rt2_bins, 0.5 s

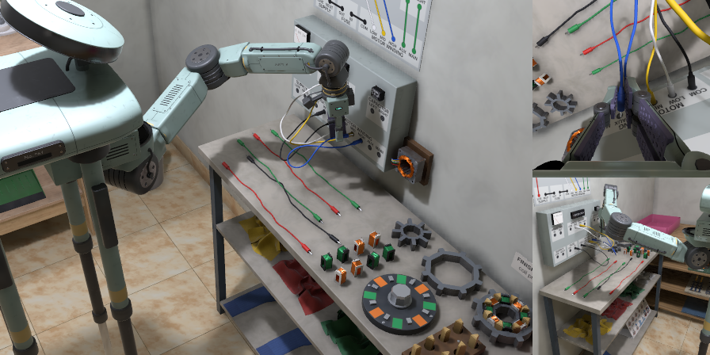R 773 -132 213, 18 1 -98, 43 90 9, 10. Base. Camera -186 -1264 1223, 42 66 -62, 85 -53 1

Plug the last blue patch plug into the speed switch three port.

0 141 176 175 117 139 202 254 128 128 128
